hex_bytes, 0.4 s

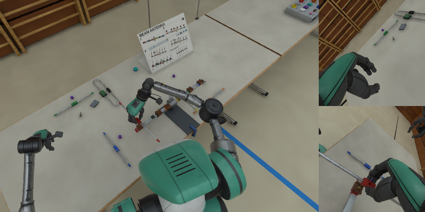R -133 989 627, 1 100 -1, -74 0 -67, 13, tips 15 33 124, 23 61 125, 6 61 125, -10 43 56, -22 42 51. L -522 920 449, 1 100 1, 46 0 -89, 28, tips 15 -25 124, 24 -68 126, 6 -69 125, -10 -41 66, -21 -39 60. Base. Camera 1157, -1 81 59, 100 2 0

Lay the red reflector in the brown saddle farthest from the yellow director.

7FA801810800800800FF0800800800800800800800800800800800800800800800800800800800800800B4E800800800800800800800800800800800800800800800800800800
